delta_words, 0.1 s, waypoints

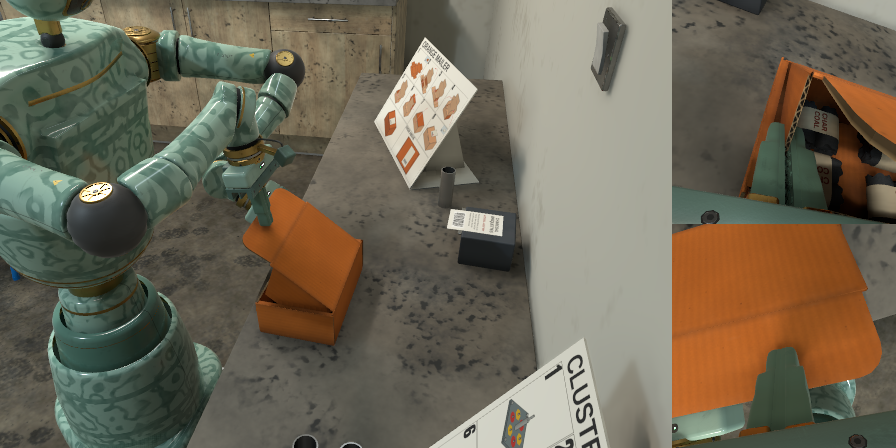R -138 556 802, 17 98 -5, -29 0 -96, 0. L -72 661 910, 84 50 -22, -21 -7 -98, 2. Base. Camera 758, -1 58 81, 100 2 0

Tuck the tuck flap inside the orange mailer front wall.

R right 0 tipaway 0 L up 1 tipaway 0 open 22 B500500500
